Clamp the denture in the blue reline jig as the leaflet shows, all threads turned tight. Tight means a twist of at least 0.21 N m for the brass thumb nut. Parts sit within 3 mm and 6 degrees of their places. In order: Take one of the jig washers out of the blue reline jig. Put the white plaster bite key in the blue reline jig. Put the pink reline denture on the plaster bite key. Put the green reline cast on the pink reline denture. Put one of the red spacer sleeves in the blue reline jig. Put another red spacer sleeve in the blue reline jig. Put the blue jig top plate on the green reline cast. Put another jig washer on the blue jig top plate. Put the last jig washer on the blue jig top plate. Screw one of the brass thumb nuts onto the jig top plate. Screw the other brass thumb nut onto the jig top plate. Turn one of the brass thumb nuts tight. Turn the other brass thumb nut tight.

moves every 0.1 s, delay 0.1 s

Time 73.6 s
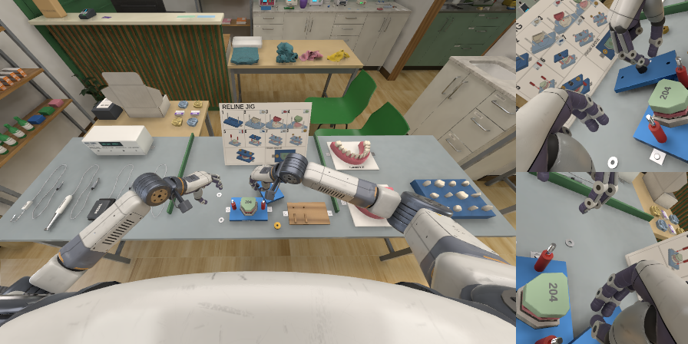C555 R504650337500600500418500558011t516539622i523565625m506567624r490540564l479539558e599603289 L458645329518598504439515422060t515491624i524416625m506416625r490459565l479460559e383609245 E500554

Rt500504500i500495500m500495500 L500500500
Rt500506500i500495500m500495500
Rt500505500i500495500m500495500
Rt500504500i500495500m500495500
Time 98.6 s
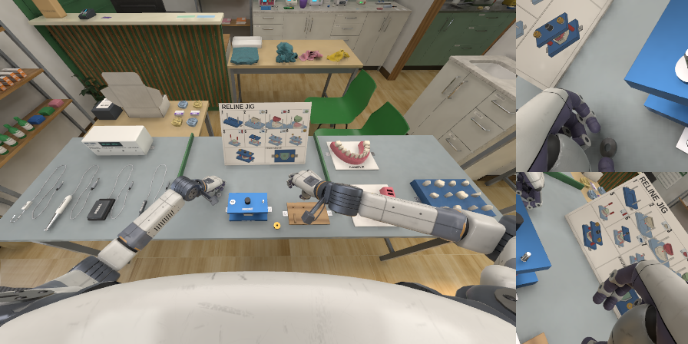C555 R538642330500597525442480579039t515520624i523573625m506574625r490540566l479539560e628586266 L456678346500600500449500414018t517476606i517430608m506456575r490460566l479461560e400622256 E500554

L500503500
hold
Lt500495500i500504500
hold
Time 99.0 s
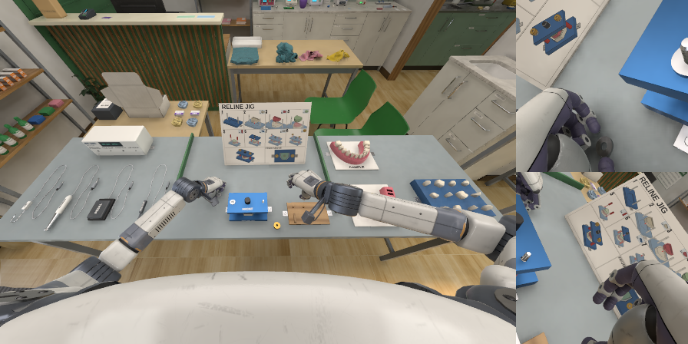C555 R538642330499597525442480579039t515520624i523573625m506574625r490540566l479539560e628586267 L456680346500600500450500414017t517476606i517430607m506456575r490460566l479461560e401622256 E500554

Li500504500
Li500504501
Li500504501
Lt500498500i500504501
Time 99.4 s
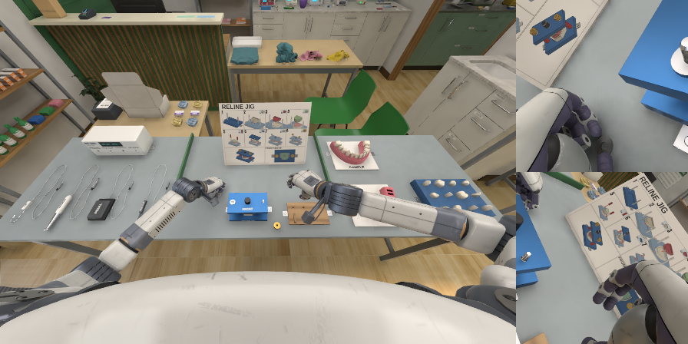C555 R538642330500597525442480579039t515520624i523573625m506574625r490540566l479539560e628586267 L456680346500600500450500414010t517471606i518436607m506456575r490460566l479461560e401622256 E500554

Lt501497500i501504500
Lt501497500i501505500
Lt500501500i500501500
Lt500498499i500503499m500500498r500500498l500500499
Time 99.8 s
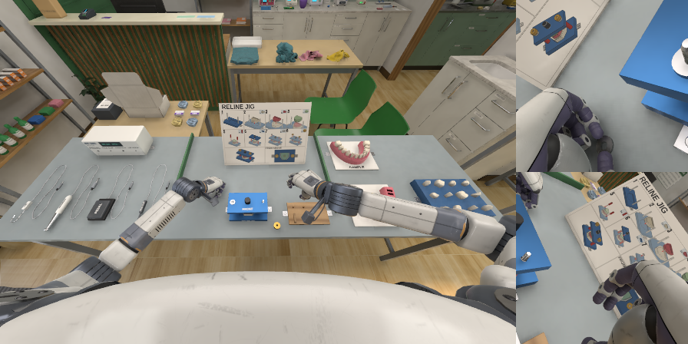C555 R538642330500597525442480579039t515520624i523573625m506574625r490540566l479539560e628586267 L456680346500600500450500414007t517470607i518439608m506456575r490460566l479461560e401622256 E500554

Lt500497498i500503498m500500497r500500497l500500497
Lt500495498i500504498m500500497r500500497
Lm500500497r500500497l501500497
Lm500500497r500500497
Lm500500497r500500497l501499498
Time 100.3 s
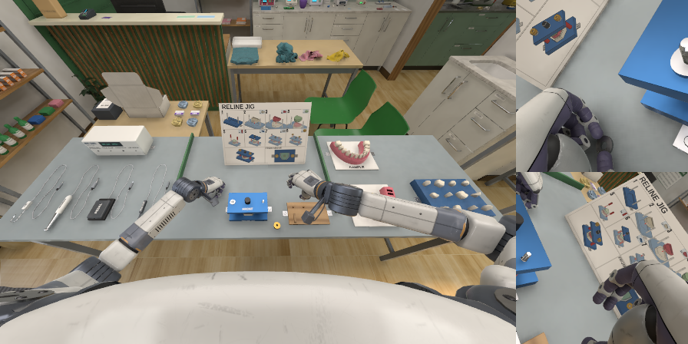C555 R538642330500597525442480579039t515520624i523573625m506574625r490540566l479539560e628586267 L456680346500600500450500414007t517469606i518438608m506456571r490460563l479461557e401622256 E500554

Lm500500497r500500497l500500498
L500499500
L500494500m500500497r500499498l500499498
L500488501
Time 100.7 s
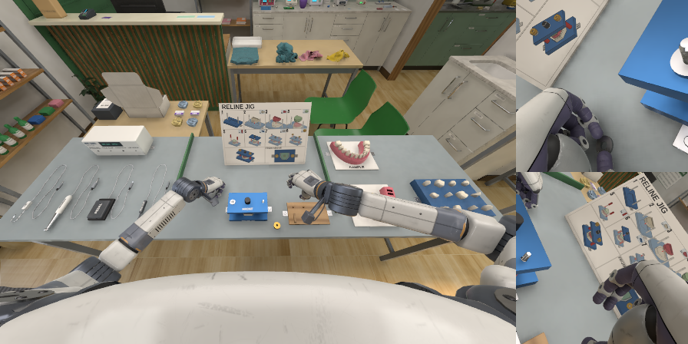C555 R538642330500597525442480579039t515520624i523573625m506574625r490540566l479539560e628586267 L456680346500600500449500414007t517469606i518438608m506456567r490460559l479461554e400622256 E500554

L500484501
L500482500t500497498i501505498r500499499l500499499
L501482499
L503480499500501500500
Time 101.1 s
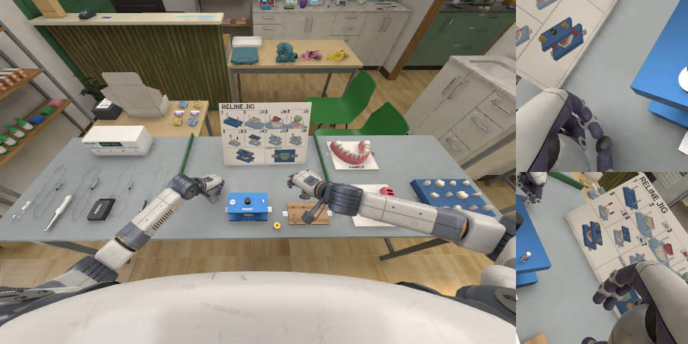C555 R538642330499597525442480579039t515520624i523573625m506574625r490540566l479539560e628586266 L456674346500600500450500414007t517469606i518438608m506456565r490459558l479459552e399621256 E500554

L506478499
L509476497500503500500t500498499i500504499r500499500
L514474495500505500500t500498500i500502500l500501501
L523475492500507500500t500498500i500501500m500500501r500500501
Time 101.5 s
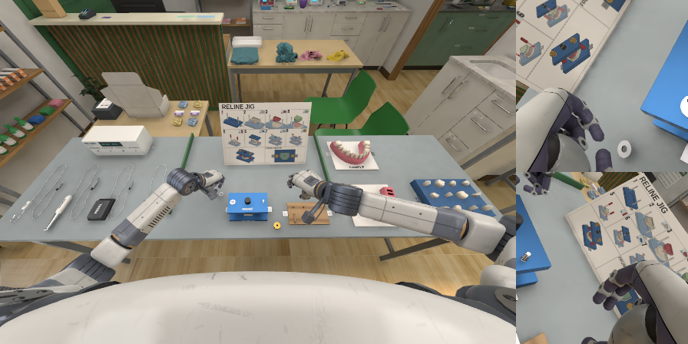C555 R538642330500597525442480579039t515520624i523573625m506574625r490540566l479539560e628586266 L458666345500600500449500414003t517467605i519442606m506456565r490458558l478459552e398619258 E500554

L532479489500509500500t500497501i500504501m500501509r500502509l501502508
L540483487500511500500t500496501
L543487486500512500500i500504501m500500507
L529493491500509500500t500497500i500504500l500500501
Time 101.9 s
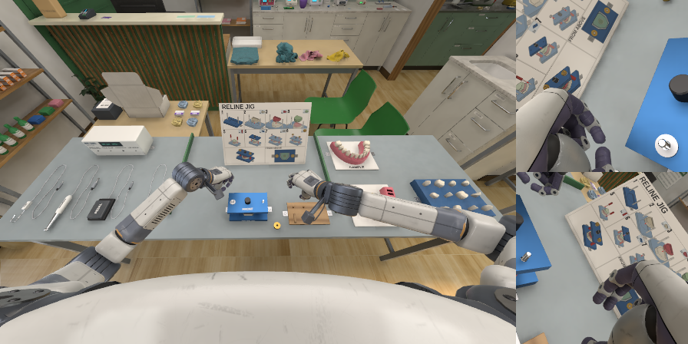C555 R538642330500597525442480579039t515520624i523573625m506574625r490540566l479539560e628586267 L468657342500600500439500421000t517464606i519445608m507457570r490460563l479461557e400620262 E500554

L510498496t500497500
Lt500496500
Lt500496500
Lt501499499i501503499m500500499r500500499
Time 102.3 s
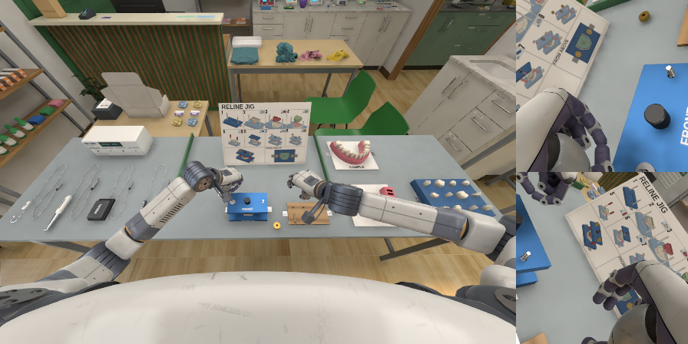C555 R538642330499597525442480579039t515520624i523573625m506574625r490540566l479539560e628586266 L478654338499600500431500427000t517460607i519448608m507457574r490460566l479461560e403621264 E500554

Lt501498498i501504498m500500497r500500497l500500498
Lr500500498
L495503502500498500500t500501499i500499499
L488508505500496500500t499508501i498490500m500500501r500500501l500500501
